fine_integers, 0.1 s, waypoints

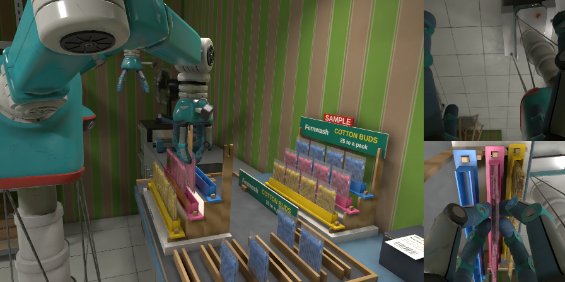R 336 -372 206, 0 -1 -100, -64 77 0, 10, tips 0 -11 124, 12 0 124, 0 13 123, -12 0 123. L 332 269 321, 0 0 -100, 62 -78 0, 126, tips 0 73 123, 73 0 123, 0 -73 123, -73 0 123. Base. Camera 108 -936 372, 43 88 -21, 90 -43 3
33597,-37176,20575,10734,-29473,67,1015,0,-1068,12371,1241,0,12388,0,1287,12325,-1151,0,12293,33217,26883,32147,29631,10308,-39,12610,0,7273,12311,7281,0,12308,0,-7280,12308,-7281,0,12308,0,0,0

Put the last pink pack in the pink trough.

33665,-37120,20608,10767,-29545,-89,0,0,-514,12136,338,0,11986,100,583,12016,-627,0,12002,33195,26888,32152,29697,10206,-31,12610,0,7273,12311,7281,0,12307,0,-7281,12308,-7280,0,12308,-59,-1,4
